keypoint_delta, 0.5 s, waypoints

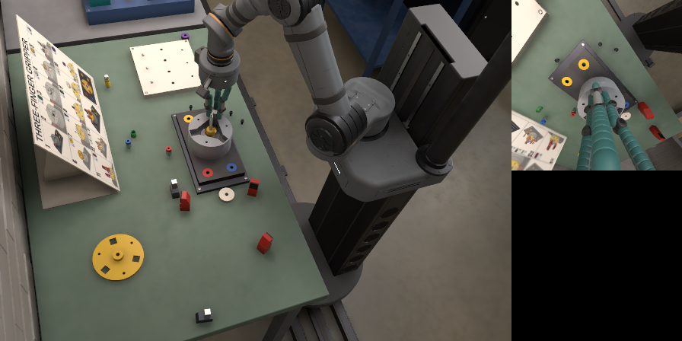R 16 1031 889, 0 100 0, 95 0 33, 17. Base. Camera 1138, 10 82 56, 99 -12 0

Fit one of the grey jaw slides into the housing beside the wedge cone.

R500501500487500494515500505 B500499500
